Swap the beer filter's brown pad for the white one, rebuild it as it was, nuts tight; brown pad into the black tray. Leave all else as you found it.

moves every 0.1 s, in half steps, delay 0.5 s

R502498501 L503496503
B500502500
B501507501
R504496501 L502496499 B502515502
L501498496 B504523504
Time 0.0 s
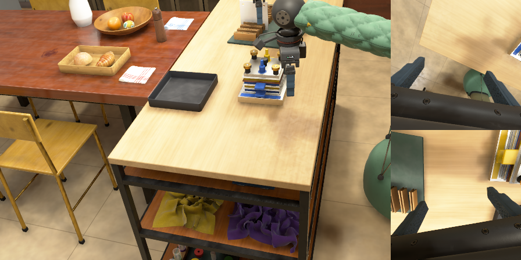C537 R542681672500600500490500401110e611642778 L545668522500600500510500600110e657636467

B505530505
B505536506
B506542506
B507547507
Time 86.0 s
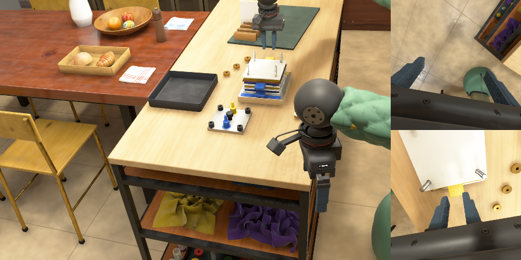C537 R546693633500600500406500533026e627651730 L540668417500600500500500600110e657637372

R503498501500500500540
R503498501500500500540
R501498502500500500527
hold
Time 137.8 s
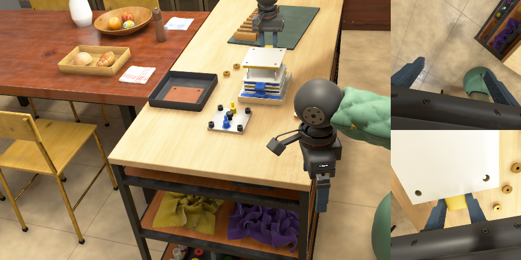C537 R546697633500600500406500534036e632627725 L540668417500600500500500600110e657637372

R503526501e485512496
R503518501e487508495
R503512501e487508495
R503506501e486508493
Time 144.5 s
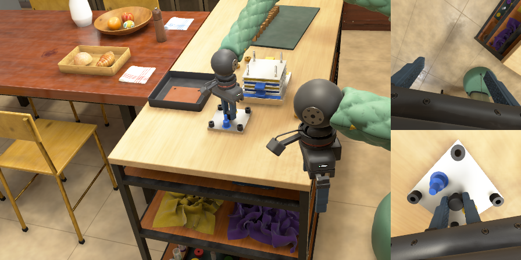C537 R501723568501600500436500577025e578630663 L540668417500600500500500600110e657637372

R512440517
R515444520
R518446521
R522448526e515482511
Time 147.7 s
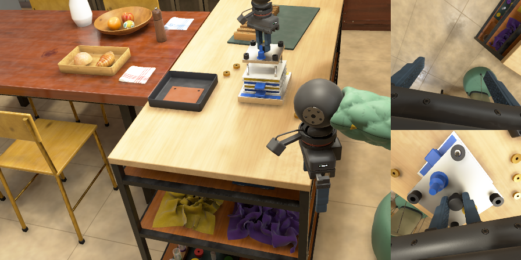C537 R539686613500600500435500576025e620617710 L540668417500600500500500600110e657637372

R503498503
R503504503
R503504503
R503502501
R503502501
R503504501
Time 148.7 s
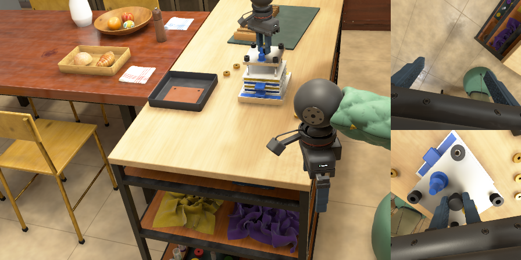C537 R539689613500600500435500576025e619618711 L540668417500600500500500600110e657637372

R503504501
R503504503
hold
R501496502
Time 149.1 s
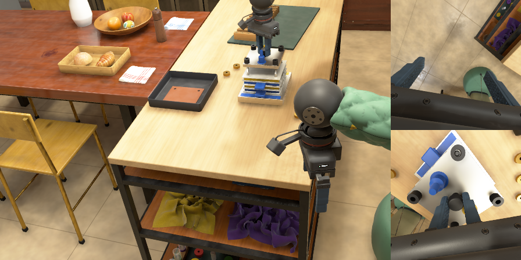C537 R539691613500600500435500576025e619619711 L540668417500600500500500600110e657637372

hold
hold
hold
R503498501
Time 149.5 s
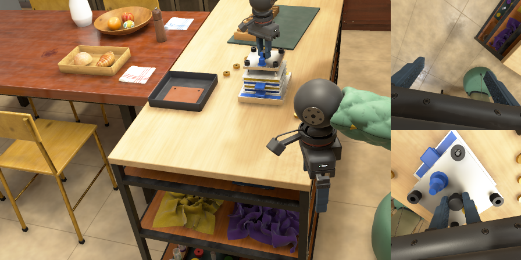C537 R539693613500600500435500576025e618619711 L540668417500600500500500600110e657637372

R503502501
R503510503e488502492
R503516503e488504492
R503520501e485506491
R503518501
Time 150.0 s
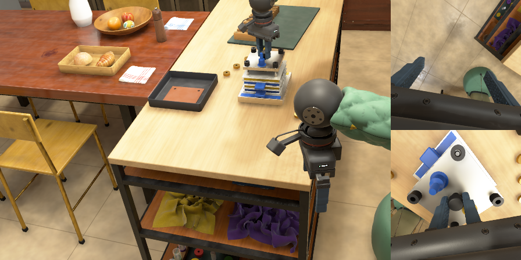C537 R539694613500600500435500576025e618620711 L540668417500600500500500600110e657637372

R501512502
R503506503
hold
R503496501
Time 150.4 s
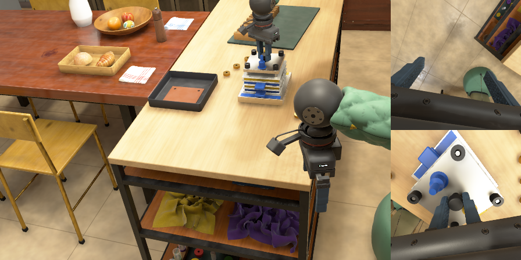C537 R539697613500600500435500576025e618620711 L540668417500600500500500600110e657637372

hold
hold
R501500502500500500517
hold
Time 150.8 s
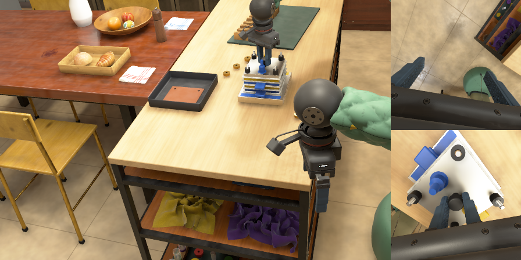C537 R539701613500600500435500576025e617621711 L540668417500600500500500600110e657637372

hold
hold
R503496503
R503492503
R503486501
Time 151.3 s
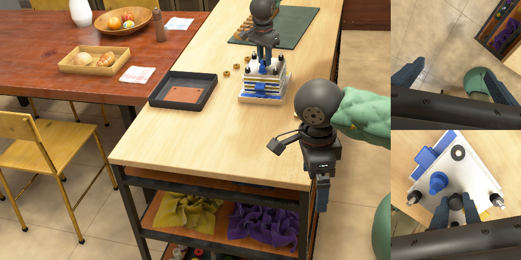C537 R539701613500600500435500576042e617621711 L540668417500600500500500600110e657637372

R503476501
R503462501500498500500
R504444498500484500500
R509432490500466500500e497484488
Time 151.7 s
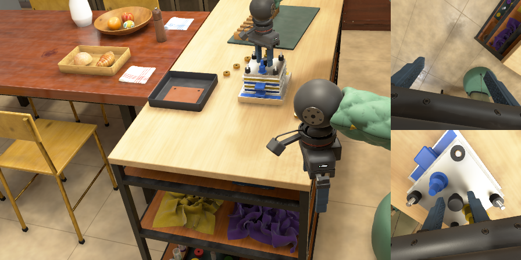C537 R539701613501600500435500576042e617621711 L540668417500600500500500600110e657637372

R521442458500442500500e484484477
R534468427500424500500e465490463
R542508410500416500500e449504457
R542540410498416501500e443518457
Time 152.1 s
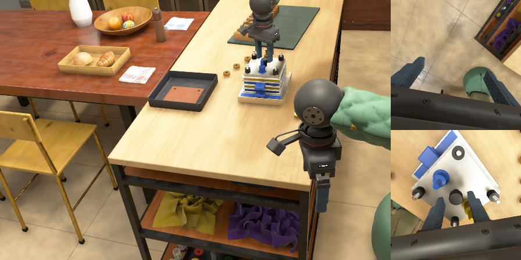C537 R539693613501600500432500573042e618619711 L540668417500600500500500600110e657637372

R541558413498414501500e437528455
R540564420500414500500e434532452
R542570419500412500500e432536447
R538572421497416499500e433540446
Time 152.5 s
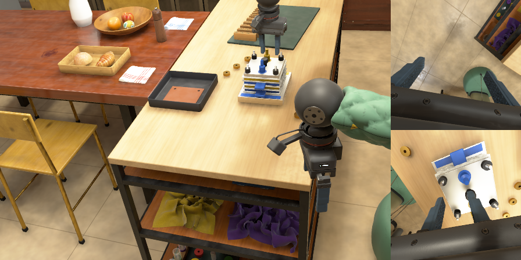C537 R545687600500600501405500531042e614617705 L540668417500600500500500600110e657637372

R535572429497420499500e436544447
R531564439500428500500e442542451
R525552450500440500500e451536456
R520542461498454501500e462532462
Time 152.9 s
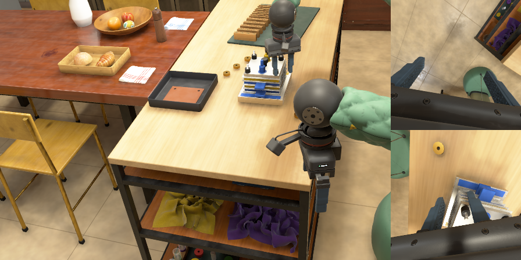C537 R553700582500600501405500469042e602622696 L540668417500600500500500600110e656637372

R514528477498470501500
R510518487500480500500
hold
R503500501
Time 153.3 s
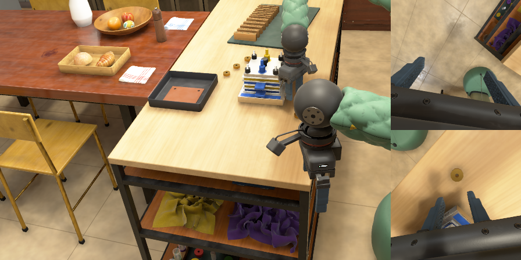C537 R560715568500600501434501425042e591629686 L540668417500600500500500600110e656637372

hold
hold
R501506502
R501518502
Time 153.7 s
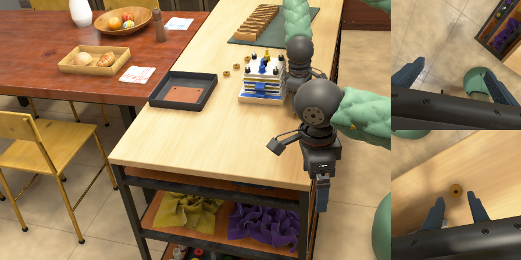C537 R561719564500600501447500415042e588632683 L540668417500600500500500600110e656637372

R502532504
R502538504
R502532504
R501518502e490512491
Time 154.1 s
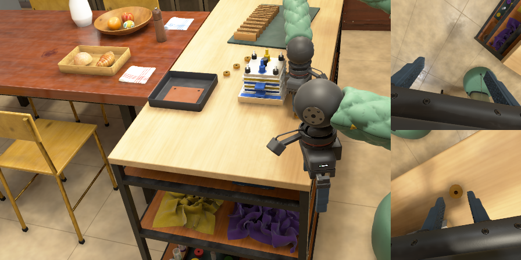C537 R561720564500600500447500415042e587632683 L540668417500600500500500600110e657637372

R503508501e492506492
Re493506494
hold
hold
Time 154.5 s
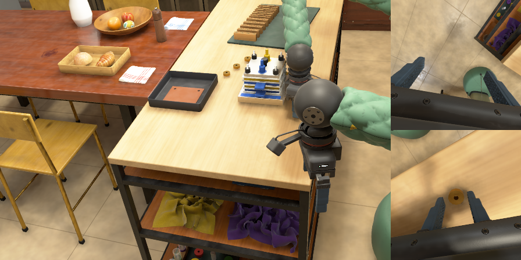C537 R561727564500600500447500415042e586636683 L540668417500600500500500600110e656637372

R501498502500500500460
R501498502500500500460
R503496501498500501460
R503496501498500501460
hold
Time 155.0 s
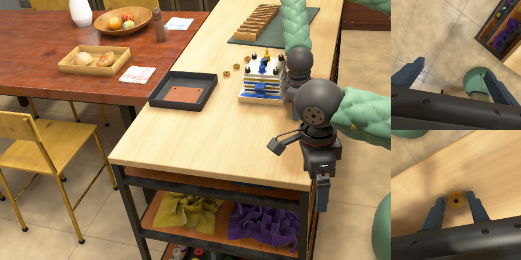C537 R561729564500600500447500415042e585637683 L540668417500600500500500600110e656637372

hold
hold
hold
hold
hold
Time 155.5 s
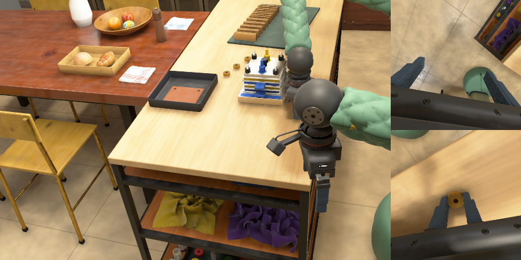C537 R561729564500600500447500415027e586637683 L540668417500600500500500600110e656637372

R503492501
R501486502500498500500
R500470504500490500500
R498454510500480500500
R492436523500466500500e517486519
R488424538500452500500e526484530
R481414552500440500500e532490541
R475410563500432500500e535498546
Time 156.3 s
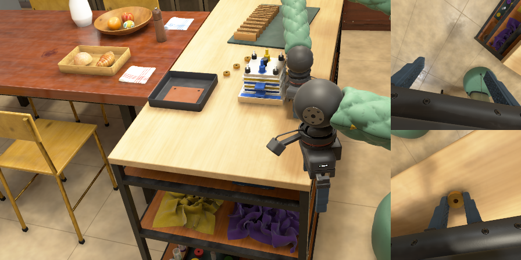C537 R561726564500600500449500414027e586636684 L540668417500600500500500600110e656637372

R471414571500432500500e536502548
R470418573500432500500e534504544
R470428572500436500500
R471442569503440501500
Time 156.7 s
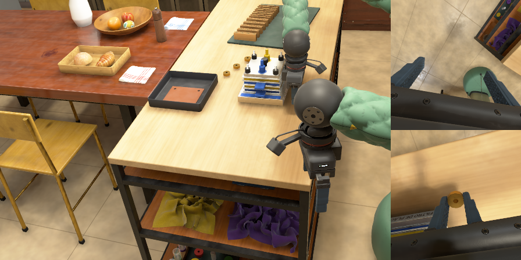C537 R558711571500600500481500402027e593632691 L540668417500600500500500600110e656637372

R478466560503454501500
R482484549500464500500
R489502531500474500500e504514509
R496512515500486500500
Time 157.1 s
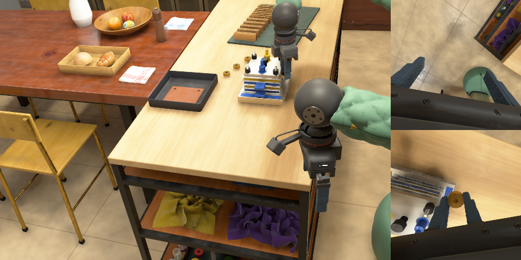C537 R552694586500600499529499404027e602633703 L540668417500600500500500600110e657637372

R502508504501494502500
hold
hold
hold
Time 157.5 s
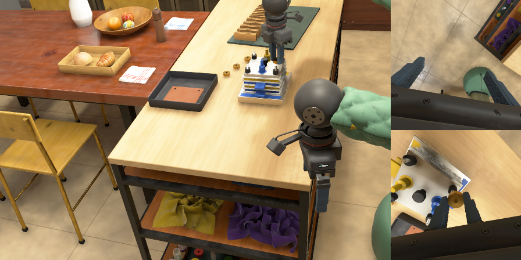C537 R547690596500600500553500415027e606635708 L540668417500600500500500600110e657637372

R501498502
R501502502
R501506502
R503508501
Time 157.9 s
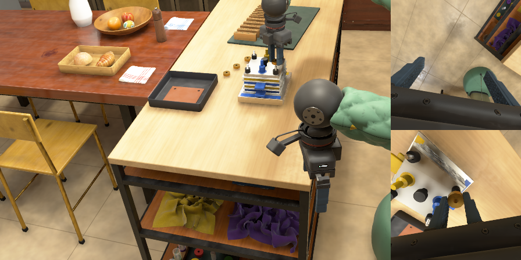C537 R547692597500600500557500418027e606636709 L540668417500600500500500600110e657637372

R503508501500502500500
R503508501500516500500
R501508502500534500500
R501506502500560500500e494492492
R502504504500582500500
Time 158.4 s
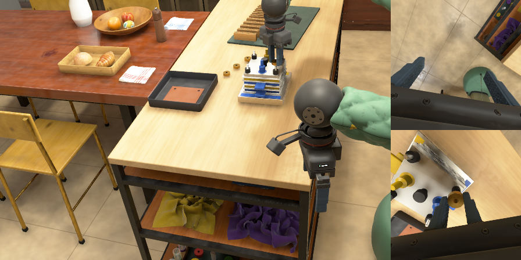C537 R547693597500600500557500418027e606637709 L540668417500600500500500600110e656637372

R503502503498590501500e499484492
R503502501498584501500
R503498501500556500500
hold
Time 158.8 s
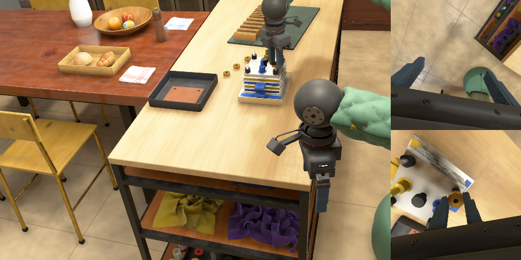C537 R547695597500600500542500409027e606636708 L540668417500600500500500600110e657637372

hold
R503498501500500500500
hold
hold
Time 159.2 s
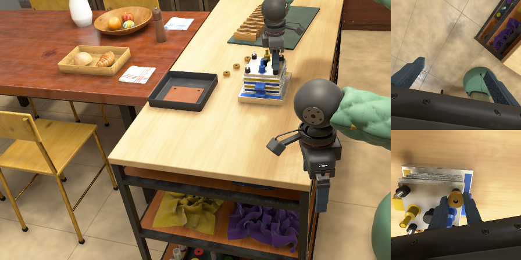C537 R547696597500600500482500402027e607633708 L540668417500600500500500600110e657637372

R503498501500500500513
hold
hold
hold
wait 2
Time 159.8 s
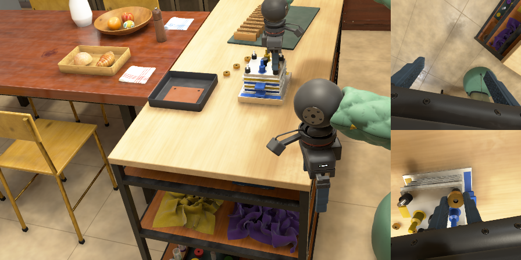C537 R547696597500600500478500403027e607633708 L540668417500600500500500600110e657637372

hold
R500500496498496501500
R502502490498492501500
R514502487500490500500
R527498486500490500500e491496489
R529498477500490500500e487494484
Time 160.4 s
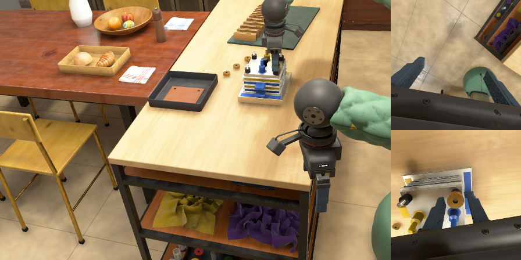C537 R547696597500600501478501403040e607633708 L540668417500600500500500600110e657637372

R522496465500490500500e479494476
R503496457498490501500
R484496461498490501500
R471496478498488501500
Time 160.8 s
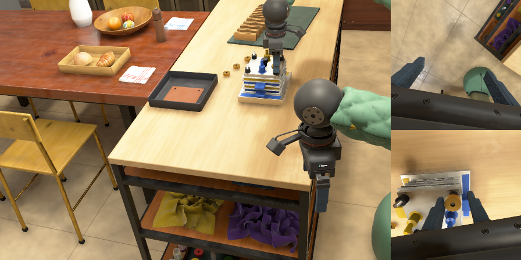C537 R549697595500600501484500401042e606633707 L540668417500600500500500600110e656637372

R461496495499488503500
R463496509499488503500
R469496515499490503500
R476496525501490502500e495508498
